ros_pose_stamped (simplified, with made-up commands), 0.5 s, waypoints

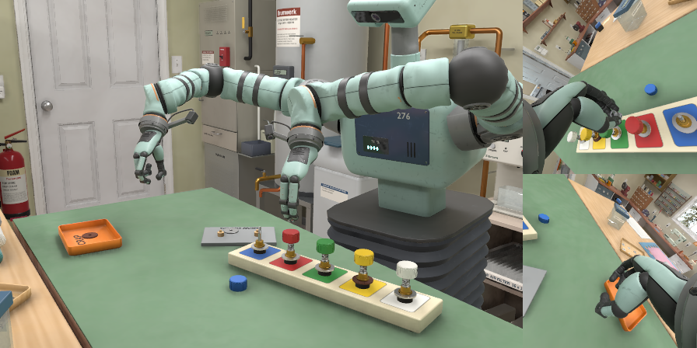R 541 -328 980, -5 17 -98, 96 29 0, 14, tips 14 20 90, 14 58 92, 6 36 62. L 513 32 985, 0 0 -100, -88 -47 0, 5, tips 12 -30 104, 20 -48 105, 5 -47 105. Base. Camera 1191 576 1263, -72 -65 -23, -67 74 0
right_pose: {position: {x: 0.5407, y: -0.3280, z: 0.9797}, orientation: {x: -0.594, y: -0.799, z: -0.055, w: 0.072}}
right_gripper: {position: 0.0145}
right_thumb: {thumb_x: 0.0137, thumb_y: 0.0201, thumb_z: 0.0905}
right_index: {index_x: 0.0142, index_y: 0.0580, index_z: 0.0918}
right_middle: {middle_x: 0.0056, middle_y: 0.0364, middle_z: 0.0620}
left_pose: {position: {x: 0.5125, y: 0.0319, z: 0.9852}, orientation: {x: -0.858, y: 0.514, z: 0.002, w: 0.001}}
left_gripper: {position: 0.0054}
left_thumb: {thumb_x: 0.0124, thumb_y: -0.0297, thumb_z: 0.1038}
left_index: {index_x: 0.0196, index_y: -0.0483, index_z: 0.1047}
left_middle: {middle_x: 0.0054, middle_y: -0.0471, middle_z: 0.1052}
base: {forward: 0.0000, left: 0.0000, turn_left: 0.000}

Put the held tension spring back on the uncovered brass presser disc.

right_pose: {position: {x: 0.5407, y: -0.3278, z: 0.9798}, orientation: {x: -0.594, y: -0.799, z: -0.055, w: 0.072}}
right_gripper: {position: 0.0148}
right_thumb: {thumb_x: 0.0135, thumb_y: 0.0194, thumb_z: 0.0906}
right_index: {index_x: 0.0141, index_y: 0.0581, index_z: 0.0918}
right_middle: {middle_x: 0.0056, middle_y: 0.0366, middle_z: 0.0617}
left_pose: {position: {x: 0.5034, y: -0.0483, z: 0.9766}, orientation: {x: -0.856, y: 0.517, z: -0.001, w: 0.000}}
left_gripper: {position: 0.0000}
left_thumb: {thumb_x: 0.0138, thumb_y: -0.0377, thumb_z: 0.1018}
left_index: {index_x: 0.0184, index_y: -0.0426, index_z: 0.1033}
left_middle: {middle_x: 0.0054, middle_y: -0.0442, middle_z: 0.1042}
base: {forward: 0.0000, left: -0.0002, turn_left: 0.000}
